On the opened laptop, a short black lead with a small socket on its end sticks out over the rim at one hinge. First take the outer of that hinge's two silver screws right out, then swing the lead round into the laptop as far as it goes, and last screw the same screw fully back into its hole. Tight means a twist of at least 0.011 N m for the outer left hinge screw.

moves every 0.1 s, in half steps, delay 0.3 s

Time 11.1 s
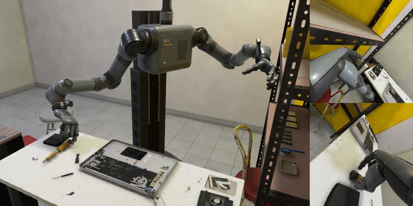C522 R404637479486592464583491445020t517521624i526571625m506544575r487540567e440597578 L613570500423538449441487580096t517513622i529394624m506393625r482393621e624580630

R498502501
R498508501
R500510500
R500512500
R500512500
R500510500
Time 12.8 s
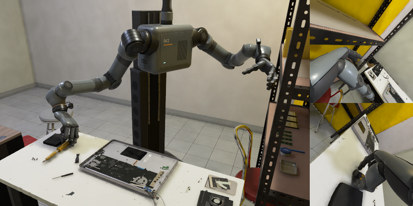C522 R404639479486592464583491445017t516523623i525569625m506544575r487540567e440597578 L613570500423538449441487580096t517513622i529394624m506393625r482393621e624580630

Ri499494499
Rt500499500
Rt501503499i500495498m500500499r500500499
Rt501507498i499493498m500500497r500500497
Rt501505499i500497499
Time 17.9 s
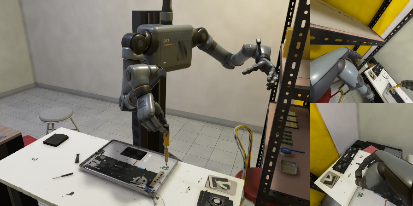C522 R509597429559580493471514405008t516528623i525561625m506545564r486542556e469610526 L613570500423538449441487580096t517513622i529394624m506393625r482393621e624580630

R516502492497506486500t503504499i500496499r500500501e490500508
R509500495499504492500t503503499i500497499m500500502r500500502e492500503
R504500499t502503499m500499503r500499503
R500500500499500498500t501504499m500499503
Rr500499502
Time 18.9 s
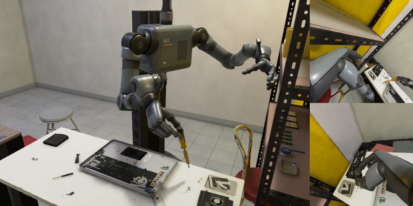C522 R519598424577562485467518407008t517528623i525561625m506544567r487541560e466611530 L613570500423538449441487580096t517513622i529394624m506393625r482393621e624580630

R494514502503500520500
R495514504504500522500
R495514504505500520500
R497510503503500514500
Rt500504499m500500501
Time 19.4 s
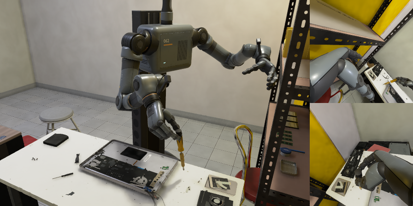C522 R518601425569571486465516408008t517528623i525561625m506544567r487541560e465610528 L613570500423538449441487580096t517513622i529394624m506393625r482393621e624580630

R500502500501500502500t500505499i500495499
Rt500506499i499494498m500500499r500501499
Rt501507499i499493498r500501498
Rt501508499i499492498m500500497r500501498
R501502502t502509498r500501498
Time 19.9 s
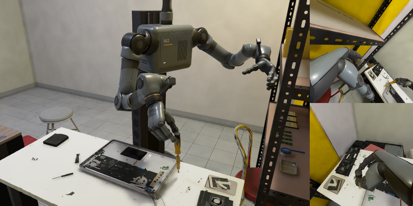C522 R517603425561579488463514408008t516528623i525561625m506544568r487541560e464609526 L613570500423538449441487580096t517513622i529394624m506393625r482393621e624580630

R501506502t502509498i499491497m500501498
R500508500r500500499
R498510501m500501499r500500499
R498510501
R500508500
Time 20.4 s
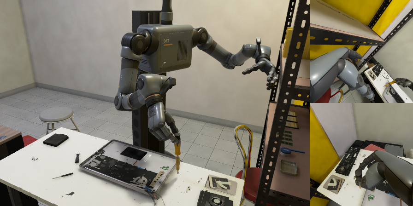C522 R517604425561579488463514408007t516529623i525561625m506544565r486543558e464609526 L613570500423538449441487580096t517513622i529394624m506393625r482393621e624580630

R502508499
R500510500
R498498501
R500498500
hold
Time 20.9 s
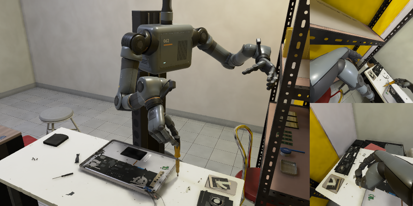C522 R517607425561579488463514408008t516529623i525561625m506545564r486543557e464610527 L613570500423538449441487580096t517513622i529394624m506393625r482393621e624580630

hold
hold
hold
R498496501501500508500
R495492504503500516500
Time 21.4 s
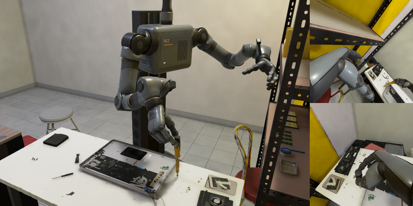C522 R517606425561579488463514408008t516529623i525561625m506545564r486543557e464610527 L613570500423538449441487580096t517513622i529394624m506393625r482393621e624580630

R493490505504498524500
R494492506507498531500
R496494506508500535500
R497496503506500536500
R499496503506500536500
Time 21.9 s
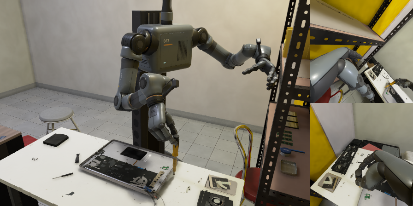C522 R516605426552585490462512408008t516529623i525561625m506545564r486543557e463608523 L613570500423538449441487580096t517513622i529394624m506393625r482393621e624580630

R503496501508500535500
R506498500508500535500
R508498499506500534500
R508498499506500534500
R508500499508500535500
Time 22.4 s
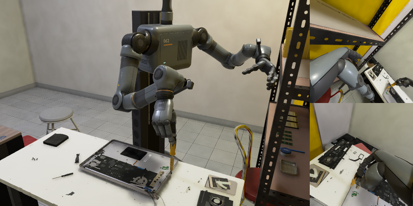C522 R514605427520598496459505409008t516529623i525561625m506545564r486543557e464604512 L613570500423538449441487580096t517513622i529394624m506393625r482393621e624580630

R506500498508500535500
R506500498507498531500
R506496498
R506496498500500500500t503509498
R502496499497500484500
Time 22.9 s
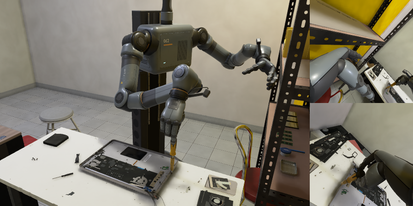C522 R514604427487599503459497409008t516529623i525561625m506545564r486543557e469597501 L613570500423538449441487580096t517513622i529394624m506393625r482393621e624580630

R500492500494500472500
R499484498494500472500
R499474498495500480500
R500464500499500490500
R500458500
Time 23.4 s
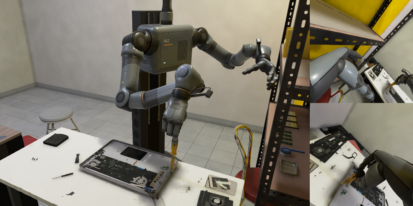C522 R516603427491600502459498409008t516528623i525561625m506545564r486543557e470598501 L613570500423538449441487580096t517513622i529394624m506393625r482393621e624580630

R500462500
R500474500
R500486500
hold
hold
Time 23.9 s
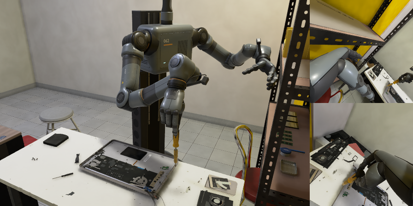C522 R516594426500600500459500409008t516528623i525561625m506545564r486543557e471597500 L613570500423538449441487580096t517513622i529394624m506393625r482393621e624580630

hold
R502498499
R508494499500496500500
R521486495500490500500e504488486
R539476490500484500500e503476473
R555468489500476500500e506468464
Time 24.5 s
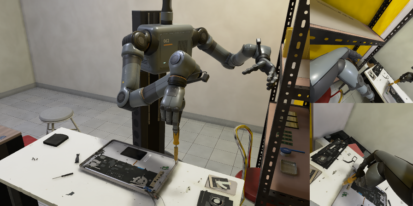C522 R516592426500600500459500409008t516528623i525561625m506545564r486543557e472596499 L613570500423538449441487580096t517513622i529394624m506393625r482393621e624580630

R572462487498468501500e510458456
R585458489498462501500e508446451
R594460494500456500500e503436448
R595466498500452500500e493428450
R587476501498450501500e480420454
